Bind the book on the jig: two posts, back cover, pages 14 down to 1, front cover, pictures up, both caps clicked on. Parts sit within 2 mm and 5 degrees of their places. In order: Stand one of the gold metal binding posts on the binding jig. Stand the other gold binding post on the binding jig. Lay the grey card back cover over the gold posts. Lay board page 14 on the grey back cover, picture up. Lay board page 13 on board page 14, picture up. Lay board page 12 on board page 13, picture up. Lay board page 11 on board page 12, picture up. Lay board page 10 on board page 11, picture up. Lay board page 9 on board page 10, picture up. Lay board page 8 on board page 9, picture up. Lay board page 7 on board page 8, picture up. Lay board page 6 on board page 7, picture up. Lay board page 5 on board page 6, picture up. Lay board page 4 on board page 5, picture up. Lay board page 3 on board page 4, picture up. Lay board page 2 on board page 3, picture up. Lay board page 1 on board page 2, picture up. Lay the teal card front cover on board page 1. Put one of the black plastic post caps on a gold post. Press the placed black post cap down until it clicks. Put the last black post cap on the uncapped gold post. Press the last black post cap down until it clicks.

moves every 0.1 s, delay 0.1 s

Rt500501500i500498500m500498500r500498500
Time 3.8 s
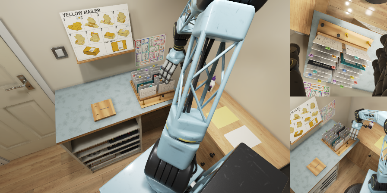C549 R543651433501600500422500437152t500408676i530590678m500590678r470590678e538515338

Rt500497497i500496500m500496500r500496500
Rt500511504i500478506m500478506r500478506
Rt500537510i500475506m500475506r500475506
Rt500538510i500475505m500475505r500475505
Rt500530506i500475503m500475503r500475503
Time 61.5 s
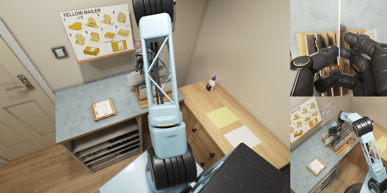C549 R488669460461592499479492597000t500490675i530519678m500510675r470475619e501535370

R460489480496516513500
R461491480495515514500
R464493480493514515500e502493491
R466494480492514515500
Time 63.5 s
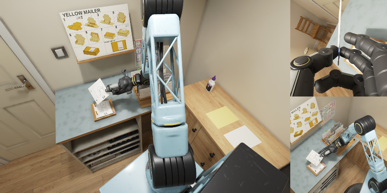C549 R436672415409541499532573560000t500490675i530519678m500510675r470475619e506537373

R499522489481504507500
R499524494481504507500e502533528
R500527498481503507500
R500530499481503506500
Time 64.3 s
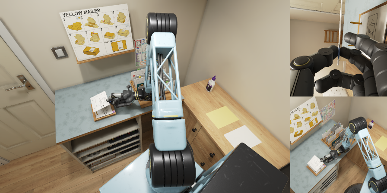C549 R435694408402520494520598510000t500490675i530519678m500510675r470475619e510565395

R501508500500500500500
hold
R500500500
hold
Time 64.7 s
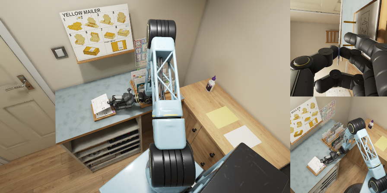C549 R435699408402519494519598507000t500490675i530519678m500510675r470475619e511571398

hold
R501505500501500503500
R502510500501500506500
R503511501
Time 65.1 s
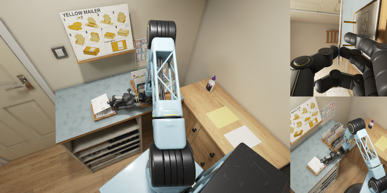C549 R435700408402517494517598508000t500490675i530519678m500510675r470475619e511572399

R502508501
R500504499
R499504499501500499500
R499504500501500498500
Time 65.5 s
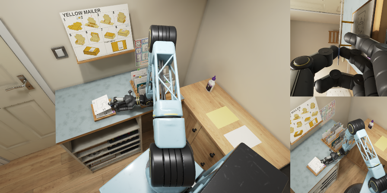C549 R435703408401514494514599509000t500490675i530519678m500510675r470475619e513578402

R499504500501500497500
R499507499501500496500
R499509499502500495500
R499509499502500495500
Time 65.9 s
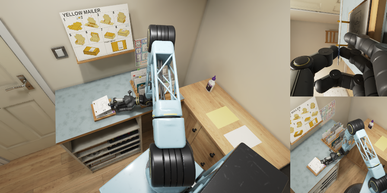C549 R435705408402519494518598510000t500490675i530519678m500510675r470475619e512577401

R499508499502500495500
R499507499
R499505500501500498500
hold
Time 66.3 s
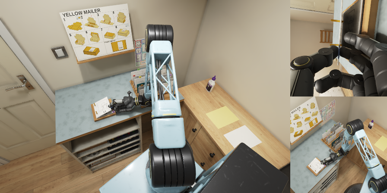C549 R435709408403524495523596512000t500490675i530519678m500510675r470475619e509577401

R500500500501500499500
hold
hold
Rt500493501m500505500
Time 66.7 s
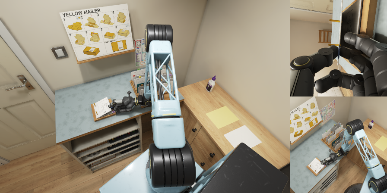C549 R435709408403525495524596513000t500490675i530519678m500510675r470475619e509577401

Rt500487501m500508500
Rt500483501m500511500
Rt500491501m500506500
Rt500502500m500499500
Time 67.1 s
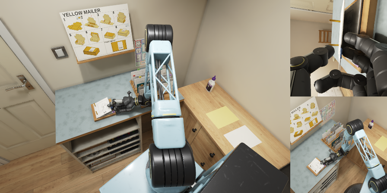C549 R435709408403525495524596513017t500477676i530519678m500517675r470475619e509577401

Rt500507500m500494501
Rm500490501
Rt500504500m500495500
Rm500500499
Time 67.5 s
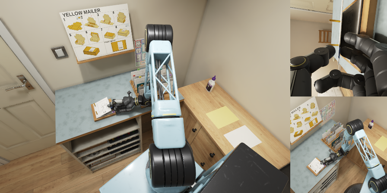C549 R435709408403525495524596513006t500482676i530519678m500511676r470475619e509577401

hold
hold
Rm500501500
hold
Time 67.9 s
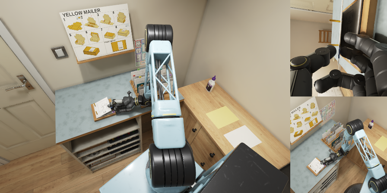C549 R435709408403525495524596513006t500483676i530519678m500513675r470475619e509577401

R501500500500500499500
R503501501500500497500
R506502503500500495500e493492496
R509504504500500493500
R512505505502500491500
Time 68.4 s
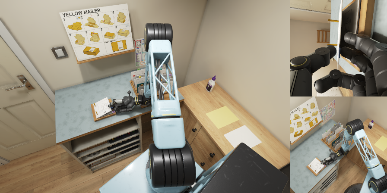C549 R436710408404528495528595513007t500483676i530519678m500513675r470475619e508575400

R514504505504499488500
R516497507508497487500
R516486509512494489500
R520475513515492491500m500501501
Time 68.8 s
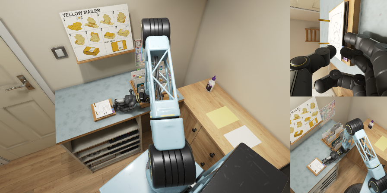C549 R441711410410542496541589519007t500483676i530519678m500513675r470475619e504567396

R525468517517491492500m500501502
R531464520517490492500m500501502
R535464523516490492500
R538464527515489492500m500500501e504468474
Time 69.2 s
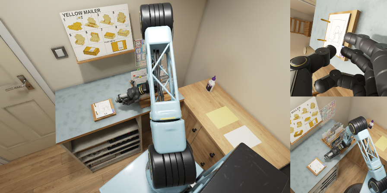C549 R451700417416554496547577543008t500483676i530519678m500514677r470475619e505552386

R539465529515489492500e504474477
R539467530515489492500e505478480
R540469531514488493500e507483484
R540472532514488493500e507488488
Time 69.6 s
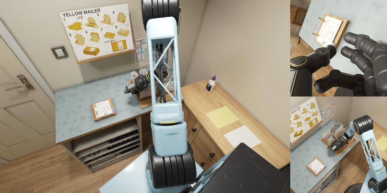C549 R467686428423564497547560565008t500483676i530519678m500515678r470475619e507540376

R541475534514487492500
R540478535514487492500
R541482537513487492500
R540488538513487492500
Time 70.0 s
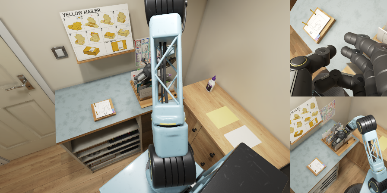C549 R484675441431572497539540583008t500483676i530519678m500514678r470475619e510536373

R540493539512486492500
R538497539512486492500
R538502541512486492500
R536505541512485492500e505521520
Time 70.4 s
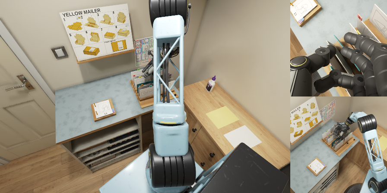C549 R499671455439579497527524593008t500483676i530519678m500514678r470475619e514540376

R535507541511485492500
R532507541511485491500
R531508541510485491500
R528509540510484491500
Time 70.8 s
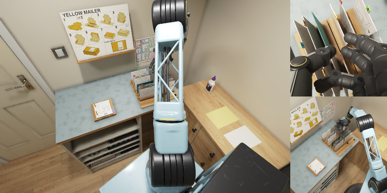C549 R516674473450586498505505600008t500483676i530519678m500514678r470475619e517549385

R525511538510484492500
R522511533509484492500
R518512527508484492500
R510512519507487493500
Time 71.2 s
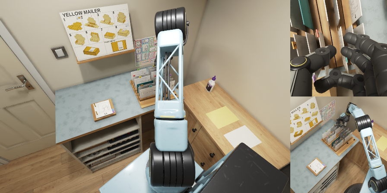C549 R527678488460592499482494598008t500483676i530519678m500514678r470475619e520561392

R503512509504492496500
R500508502502497498500
hold
hold
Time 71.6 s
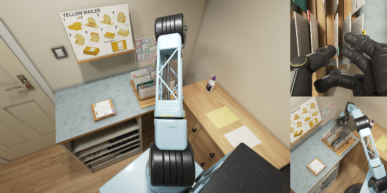C549 R530682493466594499469490595008t500483676i530519678m500514678r470475619e521566396

hold
hold
hold
R500505499
R500510499
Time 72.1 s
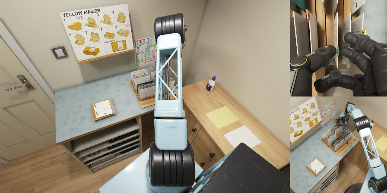C549 R530683494467594500469489594008t500483676i530519678m500514678r470475619e520566395

R500515499
R500515500
R500514500e497508504
R500511500
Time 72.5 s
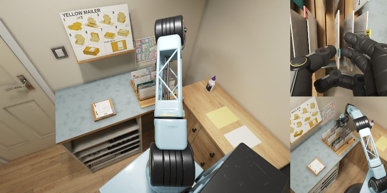C549 R530688493467594500469490594008t500483676i530519678m500514678r470475619e521568397

R500507500
R500504499
hold
hold
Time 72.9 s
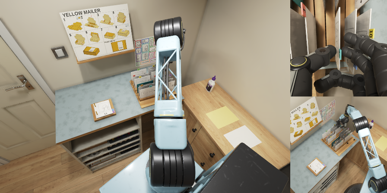C549 R530691493467594500469489594008t500483676i530519678m500514678r470475619e520570398

hold
hold
Rt500510497m500487494
Rm500485493
Rm500488494
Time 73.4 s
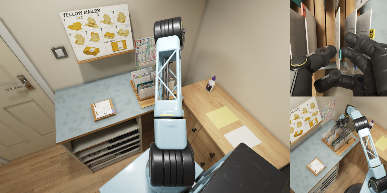C549 R530691493467594500469489594003t500485676i530519678m500512677r470475619e520570398

Rt500511495m500484491
Rt500513494m500482490
hold
hold
hold
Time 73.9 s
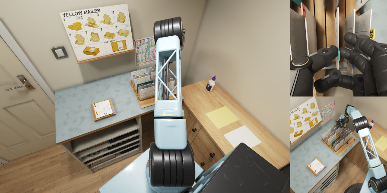C549 R530691493467594500469489594000t500488675i530519678m500509675r470475619e520570398

hold
R500499502
R499497503
R499493502
R499486500
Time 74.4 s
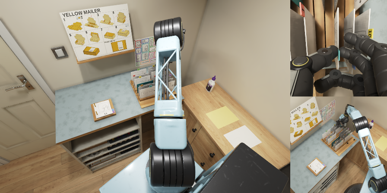C549 R530691494467594500469490594000t500488675i530519678m500509675r470475619e520570398

R500473500
R500459500
R500448501498503502500
R501443500495506504500
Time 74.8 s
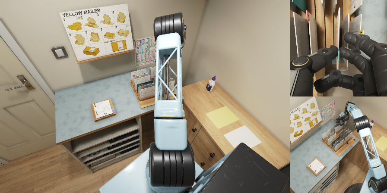C549 R530681494467594500469489595000t500488675i530519678m500508675r470475619e520565395

R502443501492510506500
R501444500490512507500
R496449496488513507500e506499499
R492457492487513508500
